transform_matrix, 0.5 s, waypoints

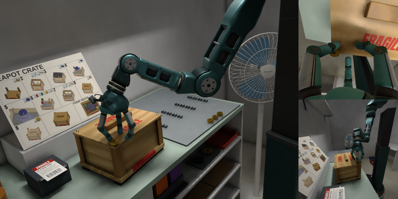R 257 450 178, 0 0 -100, -1 -100 0, 46, tips 0 -33 153, 26 15 153, -26 15 153. Base. Camera -506 752 619, 81 -46 -37, -53 -84 -11
matrix: 1.000 -0.006 0.005 0.257 -0.006 -1.000 0.004 0.450 0.005 -0.004 -1.000 0.178; gripper: 0.046; thumb: 0.000 -0.033 0.153; index: 0.026 0.015 0.153; middle: -0.026 0.015 0.153
base: 0.000 0.000 0.000

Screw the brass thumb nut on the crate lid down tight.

matrix: 0.999 0.041 0.004 0.239 0.041 -0.999 0.002 0.478 0.005 -0.002 -1.000 0.178; gripper: 0.044; thumb: 0.000 -0.030 0.153
